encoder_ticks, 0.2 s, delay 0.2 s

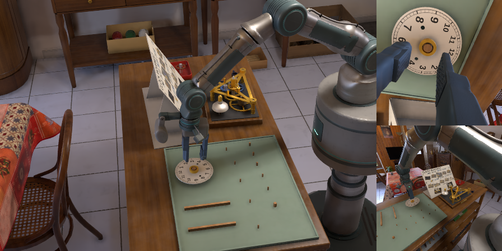R joints -25 51 76 -2 48 107, 651 289 89, 8 2 -100, 98 16 8, 40. Torso joints 165. Base. Camera 554 1607 1242, 5 -79 -61, -100 -3 -5
1759,2629,2917,2030,2592,3269,40,165,0,0,2048

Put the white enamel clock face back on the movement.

1759,2676,2919,2028,2543,3270,40,165,0,0,2048
